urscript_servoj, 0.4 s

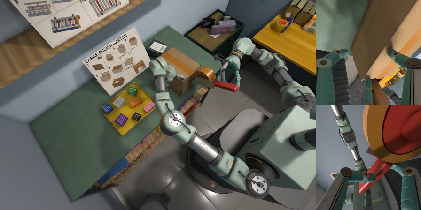R joints 60 48 -40 112 -63 76 -36, 397 -82 1116, -22 96 -18, -51 -27 -82, 82, tips 0 10 123, 36 38 147, -73 42 146. L joints 102 15 -99 53 -80 89 -20, 634 17 1008, 0 -49 -87, 87 -43 24, 102, tips 0 59 147, 52 -30 146, -51 -28 147. Torso joints 306. Base. Camera 290 422 1782, 32 -24 -91, -68 -73 -5
servoj([1.0418, 0.8463, -0.6903, 1.9513, -1.1050, 1.3284, -0.6202]) # right
rq_move(108) # right
set_thumb([0.000, 0.010, 0.123]) # right
set_index([0.036, 0.038, 0.147]) # right
set_middle([-0.073, 0.042, 0.146]) # right
servoj([1.7740, 0.2585, -1.7259, 0.9291, -1.3905, 1.5462, -0.3571]) # left
rq_move(72) # left
set_thumb([0.000, 0.059, 0.147]) # left
set_index([0.052, -0.030, 0.146]) # left
set_middle([-0.051, -0.028, 0.147]) # left
set_torso([0.306])
set_base([0.000, 0.000, 0.0000])

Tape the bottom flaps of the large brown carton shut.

servoj([1.2072, 0.7126, -0.7690, 1.5978, -1.0510, 1.5044, -0.4809]) # right
rq_move(135) # right
set_thumb([0.000, 0.025, 0.105]) # right
set_index([0.031, 0.010, 0.146]) # right
set_middle([-0.070, 0.029, 0.149]) # right
servoj([1.7696, 0.2525, -1.7383, 0.9401, -1.4069, 1.5320, -0.3442]) # left
rq_move(76) # left
set_thumb([0.000, 0.060, 0.147]) # left
set_middle([-0.041, -0.036, 0.147]) # left
set_base([0.000, 0.000, -0.0001])
